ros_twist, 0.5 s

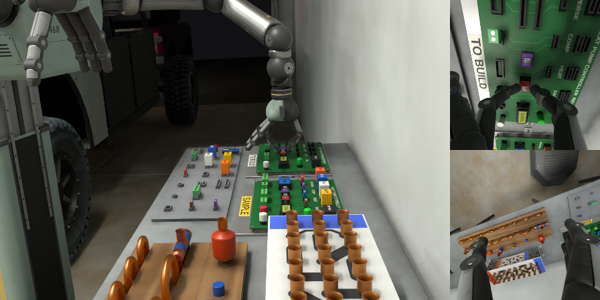R 404 -358 374, 0 0 -100, 0 100 0, 126, tips 0 -75 145, 23 74 147, 0 74 147, -23 74 147. L 544 371 49, 0 0 -100, 96 27 0, 15, tips 0 18 145, 23 -102 129, 0 -15 147, -23 -101 131. Base. Camera 928 -999 448, -37 89 -27, 93 37 -6

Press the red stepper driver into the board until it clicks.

right_twist: {linear: {x: 0.000, y: 0.000, z: 0.000}, angular: {x: 0.00, y: 0.00, z: 0.00}}
right_gripper: {position: 0.126}
right_thumb: {thumb_x: 0.000, thumb_y: 0.000, thumb_z: 0.000}
right_index: {index_x: 0.000, index_y: 0.000, index_z: 0.000}
right_middle: {middle_x: 0.000, middle_y: 0.000, middle_z: 0.000}
right_ring: {ring_x: 0.000, ring_y: 0.000, ring_z: 0.000}
left_twist: {linear: {x: 0.000, y: 0.001, z: 0.000}, angular: {x: 0.00, y: 0.00, z: 0.00}}
left_gripper: {position: 0.000}
left_thumb: {thumb_x: 0.000, thumb_y: -0.013, thumb_z: -0.003}
left_index: {index_x: 0.000, index_y: 0.000, index_z: 0.000}
left_middle: {middle_x: 0.000, middle_y: 0.011, middle_z: -0.004}
left_ring: {ring_x: 0.000, ring_y: 0.000, ring_z: 0.000}
cmd_vel: {linear: {x: 0.000, y: 0.000}, angular: {z: 0.000}}
